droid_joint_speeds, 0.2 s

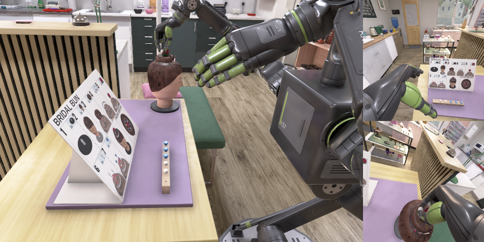R joints 136 70 -103 83 84 -88 40, 491 -476 1044, 7 13 -99, 89 -46 1, 1, tips 15 35 124, 16 58 125, 6 45 63, -10 43 56, -22 42 51. L joints 120 52 -52 123 92 -103 105, 357 148 1140, 30 -52 -80, -92 -37 -10, 96, tips 15 12 123, 21 -106 124, 4 -106 125, -13 -107 122, -28 -104 102. Torso joints 230. Base. Camera 471 631 1285, -6 -88 -47, -100 5 3

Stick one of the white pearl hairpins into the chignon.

[-0.04, 0.02, -0.01, 0.04, -0.02, 0.05, 0.02, 1.00, 0.000, 0.000, 0.000, 0.000, 0.000, 0.000, 0.000, 0.000, 0.000, 0.000, 0.000, 0.000, 0.000, 0.000, 0.000, 0.00, 0.00, 0.00, 0.00, 0.00, 0.00, 0.00, 0.00, 0.000, 0.000, 0.000, 0.000, 0.000, 0.000, 0.000, 0.000, 0.000, 0.000, 0.000, 0.000, 0.000, 0.000, 0.000, 0.000, 0.000, 0.000, 0.00]
